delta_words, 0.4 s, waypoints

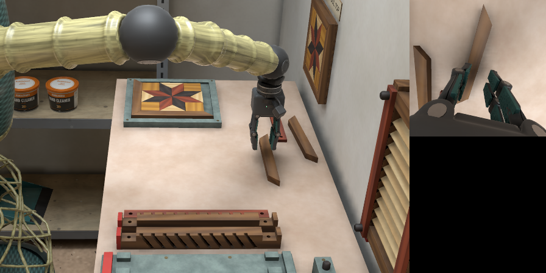R 200 943 1585, 0 100 0, -100 0 -6, 38. Base. Camera 1005, 2 51 86, 100 -4 0

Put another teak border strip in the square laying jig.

R right 16 down 8 near 12 tipaway 0 B500500500
